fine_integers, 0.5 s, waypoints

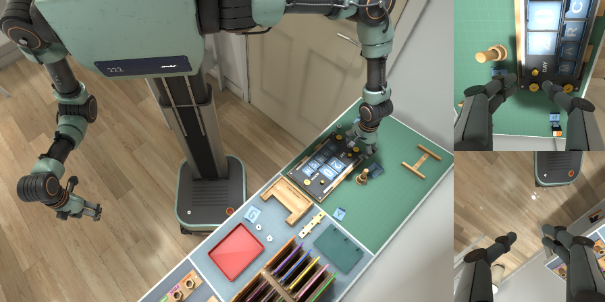R 382 -279 202, 0 0 -100, 0 100 0, 41, tips 0 -30 145, 12 28 147, -12 28 147. L 118 644 92, 3 4 -100, -76 -64 -5, 41, tips 0 30 146, 12 -28 146, -12 -29 147. Base. Camera 658 259 1069, -49 -9 -87, -1 100 -10
38190,-27934,20220,0,-31388,25,4073,0,-2951,14550,1152,2832,14658,-1151,2832,14658,11821,64395,9244,-28078,13036,-167,4129,0,2990,14583,1152,-2844,14631,-1152,-2855,14709,0,0,0

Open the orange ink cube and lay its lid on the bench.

38128,-27893,20251,-2,-31399,24,4148,0,-2948,14555,1151,2851,14695,-1151,2851,14695,11769,64424,9220,-28078,13035,-175,4140,0,3002,14580,1151,-2855,14625,-1151,-2866,14702,4486,7393,2871
